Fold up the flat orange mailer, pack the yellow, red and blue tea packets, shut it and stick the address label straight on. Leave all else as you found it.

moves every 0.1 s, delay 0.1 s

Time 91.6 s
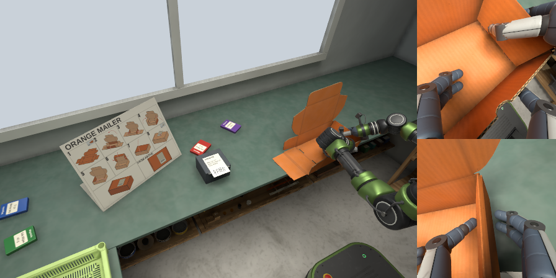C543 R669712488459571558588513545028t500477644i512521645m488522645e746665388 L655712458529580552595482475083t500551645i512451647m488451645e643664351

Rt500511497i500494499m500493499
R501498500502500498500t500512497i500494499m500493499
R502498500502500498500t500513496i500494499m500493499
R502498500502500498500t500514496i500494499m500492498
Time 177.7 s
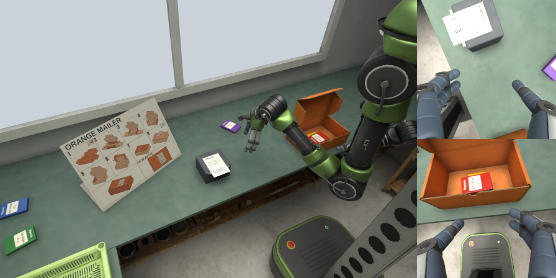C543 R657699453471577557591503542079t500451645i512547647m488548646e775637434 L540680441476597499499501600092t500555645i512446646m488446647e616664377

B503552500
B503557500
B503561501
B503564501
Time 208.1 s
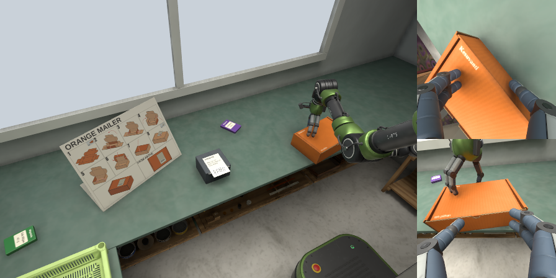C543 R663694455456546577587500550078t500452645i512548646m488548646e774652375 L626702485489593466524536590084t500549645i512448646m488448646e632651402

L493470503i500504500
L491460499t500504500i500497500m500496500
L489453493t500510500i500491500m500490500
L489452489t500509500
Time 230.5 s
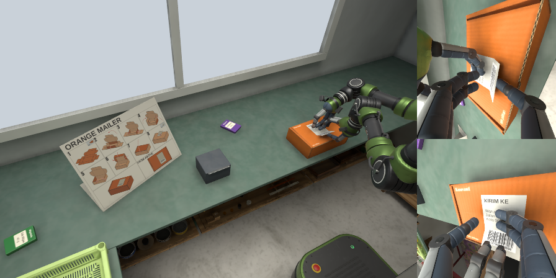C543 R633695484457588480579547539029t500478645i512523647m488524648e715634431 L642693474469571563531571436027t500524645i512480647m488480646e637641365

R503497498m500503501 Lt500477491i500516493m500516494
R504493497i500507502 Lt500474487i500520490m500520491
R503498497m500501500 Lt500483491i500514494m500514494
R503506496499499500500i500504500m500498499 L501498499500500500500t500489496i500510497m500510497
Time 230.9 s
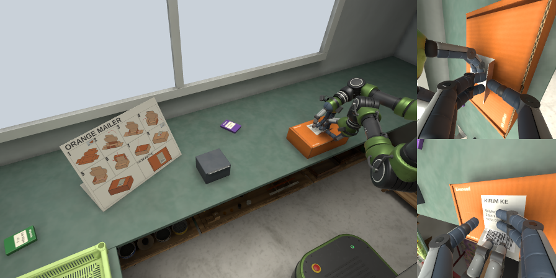C543 R633694484458588480579547539031t500478645i512526648m488526648e716635430 L642694475469571563531570436000t500508639i512494641m488493642e637641366

R502514496i500501500m500496499 Lt500495500i500505500m500505500
R502518497i500501500m500496499 Lt500500502i500501501m500500501
R501516497i500502501 Lt500503503i500498502m500498502
R500514496 Lt500503503
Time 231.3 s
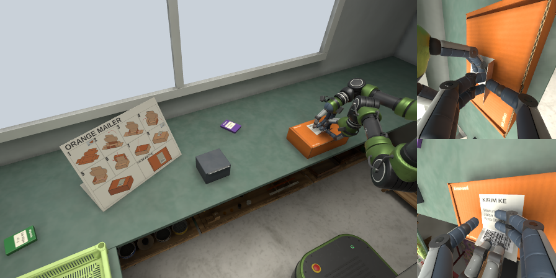C543 R634695484458588480579547539026t500478645i512521646m488520646e716635431 L642694475469571563531570436000t500508641i512494643m488494643e637641366

R498512496499500500500 Lt500505503i500498502m500497502
R498511495i500509504m500505502 Lt500506503i500497502m500497502
Ri500511504 Lt500509503i500491502m500492502
R498510495i500512505m500507503 Lt500510504
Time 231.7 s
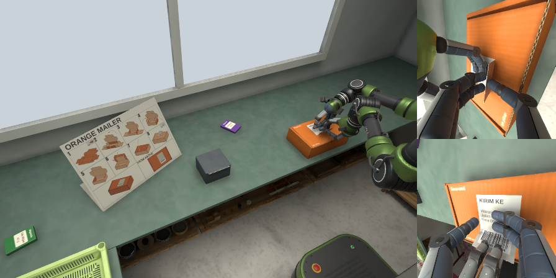C543 R635696484458589481579546539022t500478645i512517644m488516645e715634431 L642693475469571563531571436002t500510643i512492645m488491645e638641367

Ri500513505m500508503 Lt500511504
Ri500514506m500509503 Lt500511503
Ri500515506m500510504 Lt500510503
R499501500500500500500i500516506m500511504 L499500500t500509503
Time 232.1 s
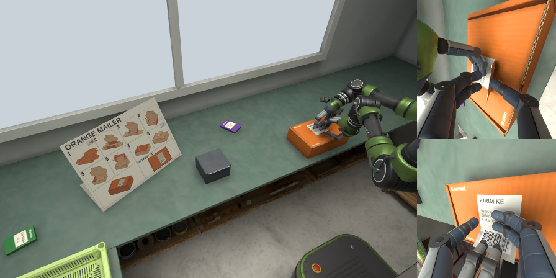C543 R634696484458589481579546539022t500478645i512517645m488517645e715635431 L642693475469571563531571436014t500515644i512484646m488484646e638641366

Lt500508503
Ri500516505m500511503 L498501501t500506502
Ri500516504m500510502
Rm500510502 Lt500502501
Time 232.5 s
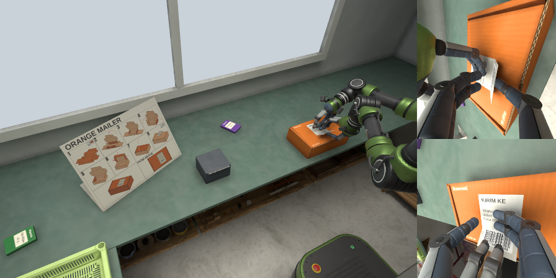C543 R634695484458589481580546540025t500478645i512520647m488520647e716635430 L642693475469571563531570436021t500522647i512484646m488484647e637641366

R501506500499500500500 Lt500500501
R500511498498500500500 L497503502t500499500
R500515496497500500500i500516503 L497504502t500498500
R499516496 L497504502501500501500t500498500
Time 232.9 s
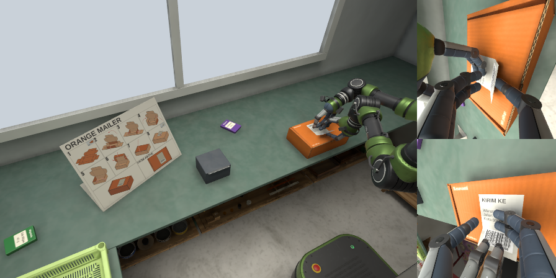C543 R634695484458589481579546539025t500478645i512520647m488521647e715635431 L642693475469571563531570436021t500521647i512484646m488484647e637641366

Rm500510502 Lt500499500
Ri500518504m500511502 Lt500499499
Ri500520504m500512503 L498501501500500500500t500498499
Rm500513503 L499500500
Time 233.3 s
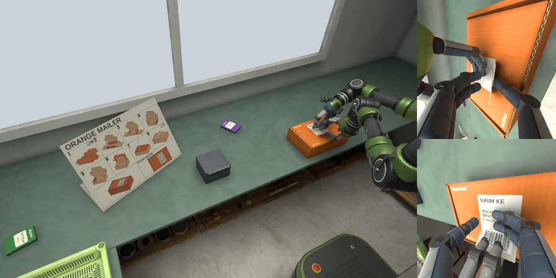C543 R634696485458588480580547539023t500478645i512518645m488519645e715634431 L642694476468570564531571437018t500519646i512484646m488484647e637641367

Ri500522504m500514503 L499500500
Ri500522505m500514504
Ri500522505m500514504
Ri500523505m500514504
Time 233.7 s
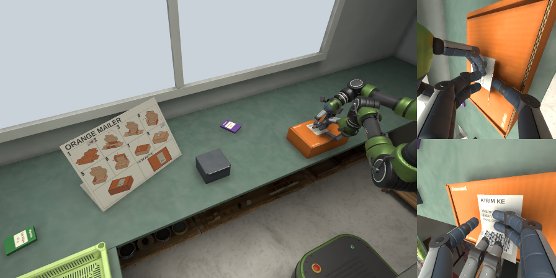C543 R634696484458589480580546539024t500478645i512519645m488520645e715634431 L642694475468570564531571437017t500518646i512484646m488484647e638641367

hold
Ri500524505m500515504
Lt500501500i500499500m500499500
Ri500525506m500515505 L499500499
Rm500516505 L500499497i500498500m500498500
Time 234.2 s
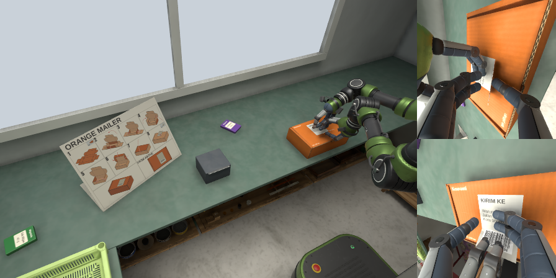C543 R634696484458589480580546539025t500478645i512519645m488520645e715634431 L642694475468570564531571437017t500518646i512484646m488484647e637641367

Ri500525505 L501499496t500501500
Ri500525505 L502498495m500498500
Ri500526505 L502499495t500502500i500498500m500498500
L502499495
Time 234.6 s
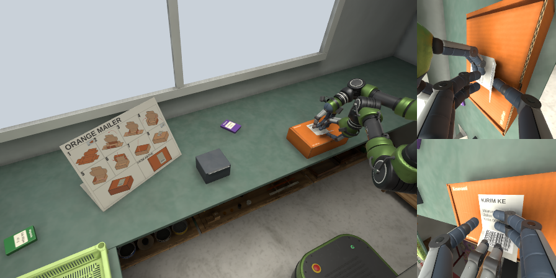C543 R634696484458589480580546539025t500478645i512520646m488521646e715634431 L642693474468570564531571437020t500519646i512482646m488482647e637641365

L502499495t500502500i500498500m500498500
Ri500527505m500516505 L502498495
R500515496 L502498494t500502500i500498500m500498500
L502498494
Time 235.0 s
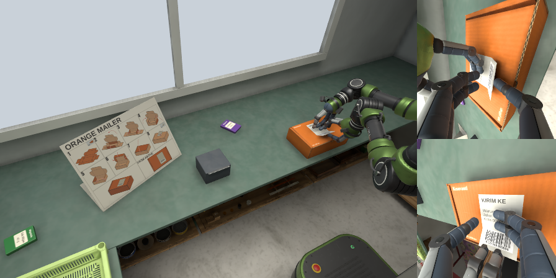C543 R634695484458589480580547539025t500478645i512520646m488521647e715634431 L643693472468570564531571437025t500522646i512480647m488480647e637641363

Ri500527504m500516504 L502498495t500502500i500498500m500498500
Ri500528504 L501498495
L501499496
Rm500517504
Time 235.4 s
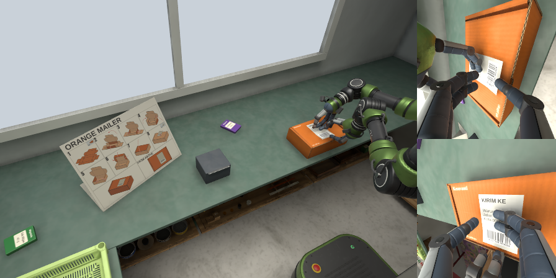C543 R634695484458588480579547539025t500478645i512520647m488521647e715634431 L644692470468570564531571437028t500523646i512478647m488478647e637641362

Ri500529504
hold
hold
hold
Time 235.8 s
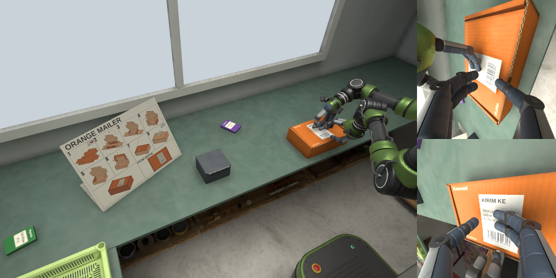C543 R634695484458588480579547539025t500478645i512520647m488521647e715634431 L645692469468570564531571437029t500524646i512478647m488478647e637641361

Ri500530503
L498502502
hold
Ri500530503m500518503
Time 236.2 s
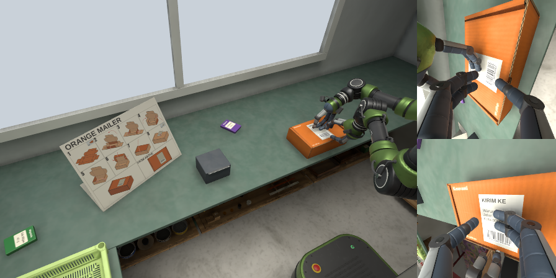C543 R634695484458588480579547539025t500478645i512520647m488521647e715634431 L644692469468570564531571437029t500524646i512478647m488478647e637641361

hold
Ri500531503
hold
Rm500517504
L500500498
L505496488
L509493478
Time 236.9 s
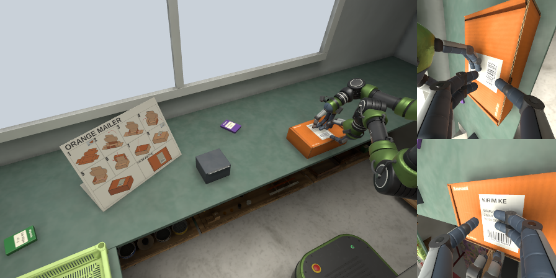C543 R634695484458588480579547539026t500478645i512521646m488522646e715634431 L644692470468570564531571437029t500524646i512478647m488478647e637641362

L513490472500501500500
L514491468t500505500i500495500m500495500
Ri500531504 L516494465t500514500i500486500m500486500
R501513496 L515497467t500517500i500482500m500482500
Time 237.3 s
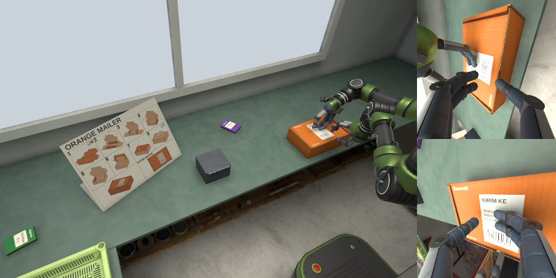C543 R634695484458588480579547539026t500478645i512521646m488522646e715634431 L648689461469570564530571437031t500525646i512477647m488477647e635642355

R501504496 L510499477
R499497498498500501500m500516504
R493496502495500506500i500530503
R487497506494500510500i500527502m500512502 L501500499m500499500
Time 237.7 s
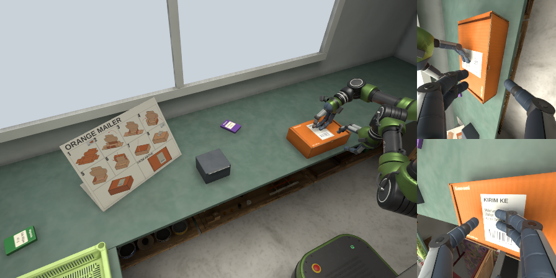C543 R633694484458588480579547539030t500478645i512525648m488525648e715635431 L652688453469570564530571437064t500541646i512460647m488460647e633642348

R483500510493501514500i500522501m500507501
R481504510493501514500i500516501m500502500
R486514507i500512500m500497499
R491521503i500509501m500495499
